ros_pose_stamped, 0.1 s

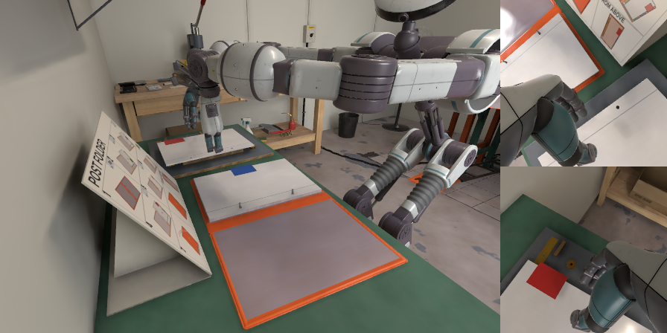R 823 -440 103, 19 53 -83, 10 -85 -52, 52, tips 21 22 153, 30 94 154, 6 94 155. L 820 -212 103, -10 -62 -78, -5 -78 62, 53, tips 21 -21 153, 30 -94 155, 6 -94 155. Base. Camera 1053 633 434, -37 -81 -46, -90 44 -5
right_pose: {position: {x: 0.8228, y: -0.4400, z: 0.1027}, orientation: {x: -0.956, y: -0.020, z: -0.106, w: 0.274}}
right_gripper: {position: 0.0521}
right_thumb: {thumb_x: 0.0215, thumb_y: 0.0216, thumb_z: 0.1533}
right_index: {index_x: 0.0298, index_y: 0.0938, index_z: 0.1545}
right_middle: {middle_x: 0.0061, middle_y: 0.0942, middle_z: 0.1548}
left_pose: {position: {x: 0.8202, y: -0.2118, z: 0.1028}, orientation: {x: 0.943, y: -0.039, z: -0.039, w: 0.329}}
left_gripper: {position: 0.0526}
left_thumb: {thumb_x: 0.0214, thumb_y: -0.0212, thumb_z: 0.1531}
left_index: {index_x: 0.0298, index_y: -0.0940, index_z: 0.1546}
left_middle: {middle_x: 0.0056, middle_y: -0.0944, middle_z: 0.1546}
base: {forward: 0.0000, left: 0.0000, turn_left: 0.000}

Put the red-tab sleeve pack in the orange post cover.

right_pose: {position: {x: 0.8256, y: -0.4400, z: 0.0817}, orientation: {x: -0.956, y: -0.024, z: -0.106, w: 0.274}}
right_gripper: {position: 0.0445}
right_thumb: {thumb_x: 0.0214, thumb_y: 0.0256, thumb_z: 0.1533}
right_index: {index_x: 0.0298, index_y: 0.0888, index_z: 0.1545}
right_middle: {middle_x: 0.0061, middle_y: 0.0882, middle_z: 0.1548}
left_pose: {position: {x: 0.8203, y: -0.2119, z: 0.0809}, orientation: {x: 0.943, y: -0.035, z: -0.037, w: 0.329}}
left_gripper: {position: 0.0450}
left_thumb: {thumb_x: 0.0214, thumb_y: -0.0252, thumb_z: 0.1531}
left_index: {index_x: 0.0298, index_y: -0.0890, index_z: 0.1546}
left_middle: {middle_x: 0.0057, middle_y: -0.0894, middle_z: 0.1546}
base: {forward: 0.0001, left: 0.0000, turn_left: 0.000}
